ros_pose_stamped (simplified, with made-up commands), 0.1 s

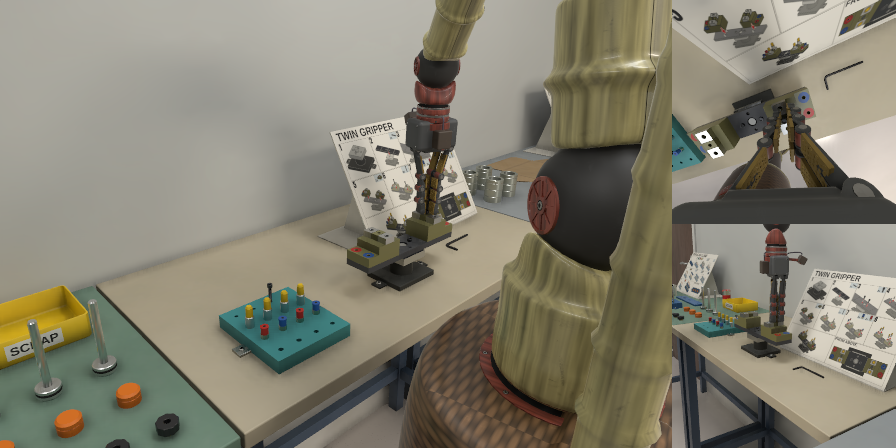R 416 -412 138, 0 0 -100, -48 -88 0, 8. Camera -35 507 504, 55 -74 -38, -80 -60 1
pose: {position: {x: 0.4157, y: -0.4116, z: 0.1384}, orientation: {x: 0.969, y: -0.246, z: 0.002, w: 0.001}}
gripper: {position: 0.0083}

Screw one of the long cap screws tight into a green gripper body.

pose: {position: {x: 0.4163, y: -0.4117, z: 0.1396}, orientation: {x: 0.960, y: -0.280, z: 0.001, w: 0.001}}
gripper: {position: 0.0233}
